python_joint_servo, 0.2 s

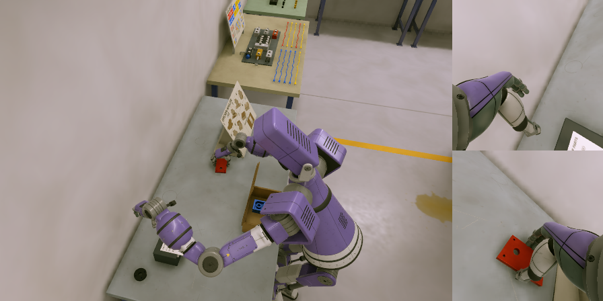R joints 53 34 -22 85 45 -63 -12, 582 -246 795, 2 -3 -100, 90 43 0, 58, tips 16 10 125, 21 82 125, 4 82 125, -13 81 121. L joints 77 48 -27 82 59 -76 -7, 619 343 979, 3 5 -100, -95 32 -1, 74, tips 15 -2 124, 21 -91 126, 4 -91 126, -13 -92 121. Torso joints 427. Base. Camera -43 887 2202, 33 -63 -71, -88 -48 2
right.servo_j([0.927, 0.593, -0.387, 1.483, 0.785, -1.092, -0.201])
right.gripper.move(0.058)
right.move_thumb(0.016, 0.010, 0.125)
right.move_index(0.021, 0.082, 0.125)
right.move_middle(0.004, 0.082, 0.125)
right.move_ring(-0.013, 0.081, 0.121)
left.servo_j([1.338, 0.838, -0.472, 1.433, 1.027, -1.328, -0.124])
left.gripper.move(0.074)
left.move_thumb(0.015, -0.002, 0.124)
left.move_index(0.021, -0.091, 0.126)
left.move_middle(0.004, -0.091, 0.126)
left.move_ring(-0.013, -0.092, 0.121)
torso.move(0.427)
base.move(0.000, 0.000, 0.000)

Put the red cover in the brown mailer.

right.servo_j([0.945, 0.609, -0.381, 1.528, 0.791, -1.145, -0.174])
right.gripper.move(0.043)
right.move_thumb(0.017, 0.050, 0.115)
right.move_index(0.021, 0.057, 0.120)
right.move_middle(0.004, 0.068, 0.122)
right.move_ring(-0.012, 0.077, 0.121)
left.servo_j([1.261, 0.884, -0.441, 1.441, 0.999, -1.279, -0.057])
left.gripper.move(0.078)
left.move_thumb(0.015, 0.000, 0.124)
left.move_index(0.021, -0.093, 0.126)
left.move_middle(0.004, -0.093, 0.126)
left.move_ring(-0.013, -0.094, 0.121)
